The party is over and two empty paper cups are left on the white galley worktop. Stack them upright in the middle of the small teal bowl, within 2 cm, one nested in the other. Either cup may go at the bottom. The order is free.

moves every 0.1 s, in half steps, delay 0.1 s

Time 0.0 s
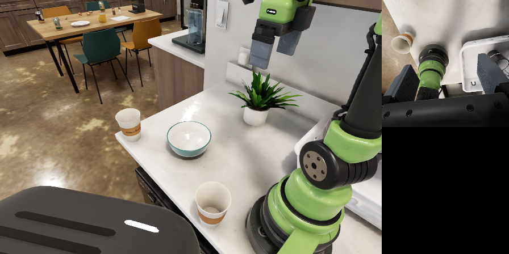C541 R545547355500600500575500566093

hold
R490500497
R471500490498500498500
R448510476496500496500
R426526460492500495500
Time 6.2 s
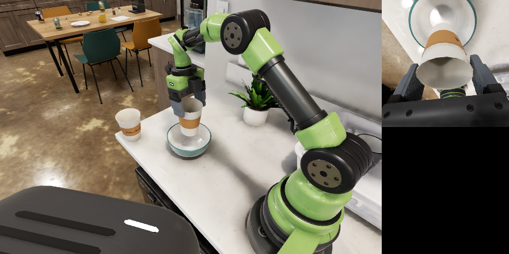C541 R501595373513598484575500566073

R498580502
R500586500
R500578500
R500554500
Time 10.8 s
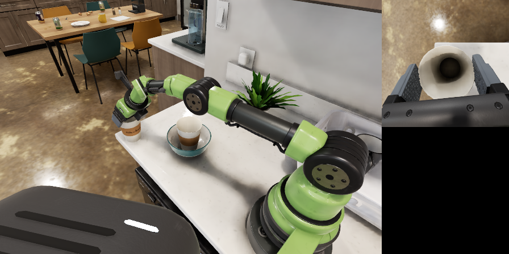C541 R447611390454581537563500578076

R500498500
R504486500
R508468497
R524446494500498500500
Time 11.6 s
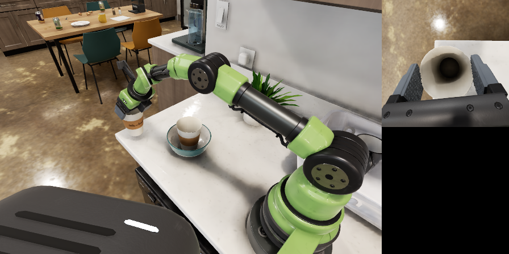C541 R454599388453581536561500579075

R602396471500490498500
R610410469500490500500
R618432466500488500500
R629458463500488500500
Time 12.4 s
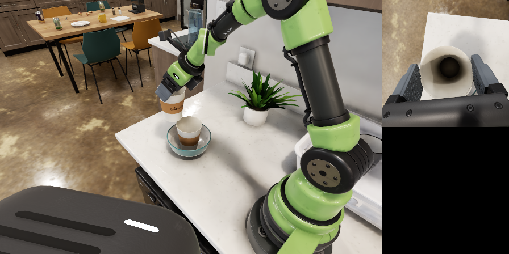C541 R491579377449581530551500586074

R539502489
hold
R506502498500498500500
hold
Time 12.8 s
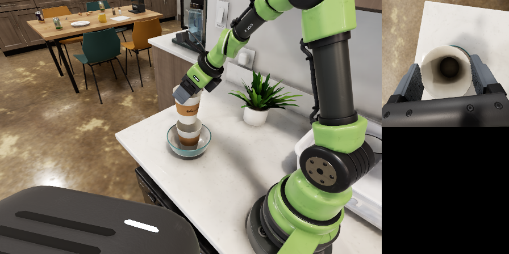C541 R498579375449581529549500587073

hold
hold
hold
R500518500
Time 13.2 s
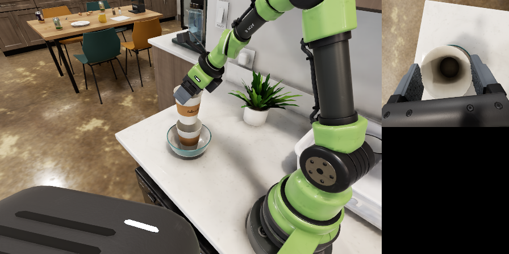C541 R498579375448581529548500588073

R500538500
R502568500
R502588500
R502596500
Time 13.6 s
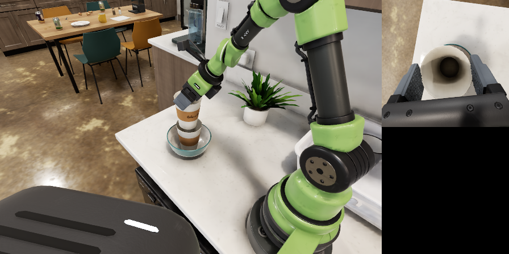C541 R498588375448580529548500588073

R502592500500500498500
R502570500
R502546500
R502524500
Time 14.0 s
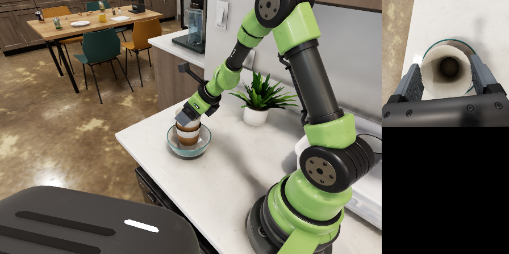C541 R498600375448581528548500588073

R502512500500500500520
R500508500
hold
hold
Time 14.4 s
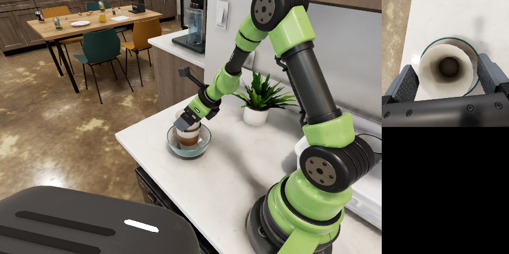C541 R498602375448581528548500588093

hold
R500488500
R500472500
R504442496
R509414489
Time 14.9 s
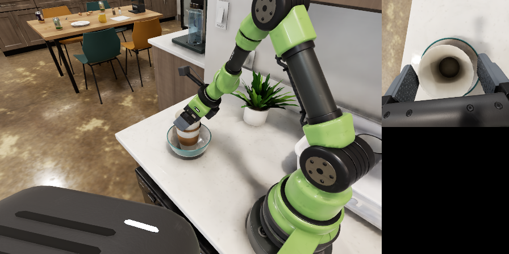C541 R498600375448581528548500588093

R520392476
R529384463
R533398459
R529420463
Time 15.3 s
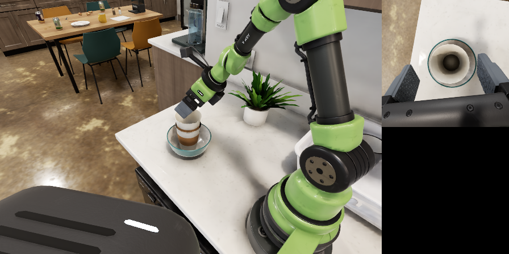C541 R501583371448581529548500588093

R520452474
hold
hold
hold
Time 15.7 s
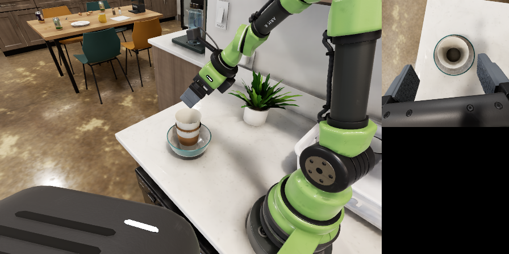C541 R504575367448581529548500588093

hold
hold
hold
hold
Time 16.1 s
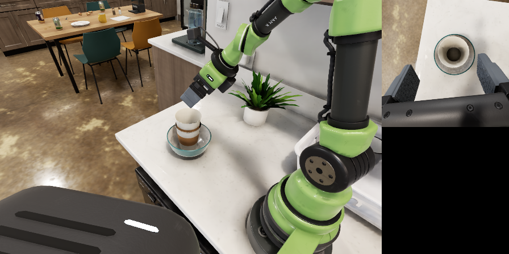C541 R504575367448581528548500588093

hold
hold
hold
hold
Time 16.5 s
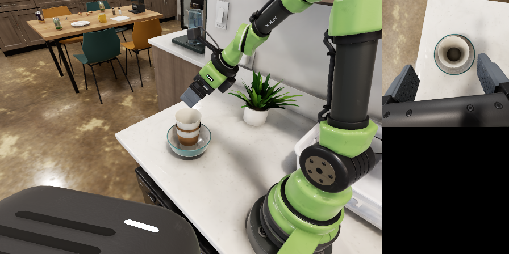C541 R504575367448581528548500588093

done
